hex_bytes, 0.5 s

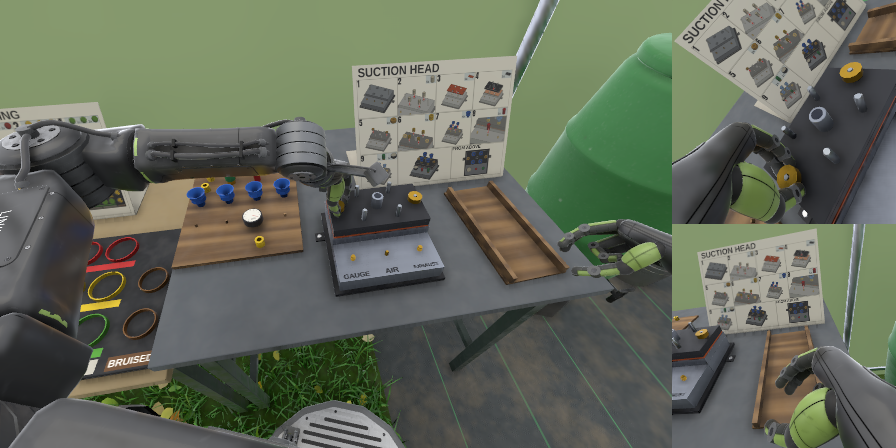R 420 405 274, -71 70 9, 10 -2 99, 37, tips 15 21 124, 23 73 125, 7 73 125, -10 40 66, -21 39 59. L 0 408 405, -1 100 0, -32 -1 -95, 18, tips 23 -31 124, 25 -65 126, 6 -64 124, -10 -42 56, -22 -42 51. Base. Head 10 49. Camera 509, 0 76 66, 100 0 0

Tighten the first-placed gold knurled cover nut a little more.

8017FB7FE8008008009D18008008008008008008008008008008008008008008007F37F98237F97EE7BAF897DF8038008008008007F77F880C800800800800800800800800800800800
